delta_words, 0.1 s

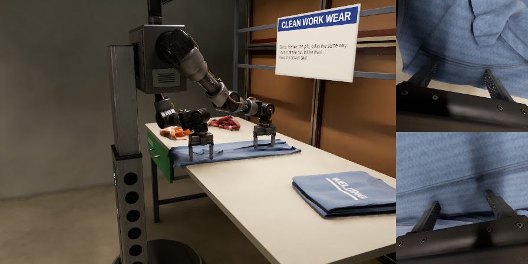R 352 504 1643, 0 100 -1, 95 0 30, 90. L 9 501 1465, 1 100 1, 95 -1 30, 90. Base. Camera 1340, 0 24 97, 100 1 0

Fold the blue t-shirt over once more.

R up 19 near 11 tipaway 1 ccw 2 tipright 1 L up 18 away 7 cw 1 B500500500
